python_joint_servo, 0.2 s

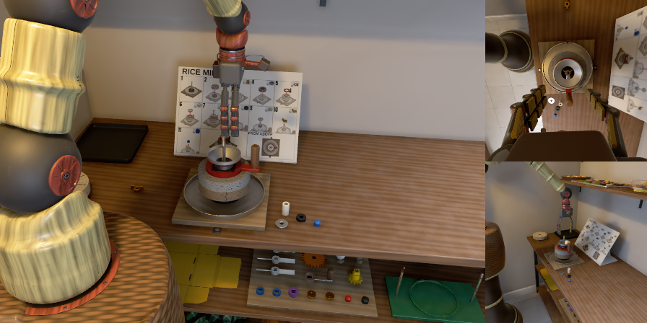R joints 30 26 28 80 0 46 -107, 579 -320 268, 0 0 -100, 98 -22 0, 88. Torso joints 393. Base. Camera -502 -225 840, 84 -9 -54, -11 -99 1
arm.servo_j([0.528, 0.448, 0.491, 1.394, -0.006, 0.805, -1.874])
arm.gripper.move(0.088)
torso.move(0.393)
base.move(0.000, 0.000, 0.000)

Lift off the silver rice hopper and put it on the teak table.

arm.servo_j([0.495, 0.489, 0.512, 1.384, 0.009, 0.759, -1.851])
arm.gripper.move(0.112)
